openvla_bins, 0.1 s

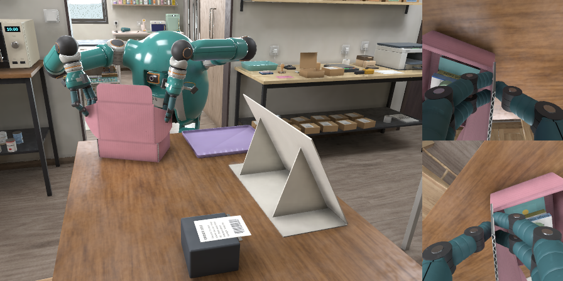R -449 -105 1215, 20 95 25, 45 -32 83, 0, tips 0 -6 145, 12 7 146, -12 7 146. L -154 -81 1175, -25 92 31, 18 36 -91, 0, tips 0 7 144, 12 -6 146, -12 -7 146. Base. Camera 545, 2 -93 -38

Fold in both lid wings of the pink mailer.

130 127 130 130 143 132 0 128 128 128 128 128 128 128 128 128 127 127 130 131 113 124 0 128 128 128 128 128 128 128 128 128 128 128 128
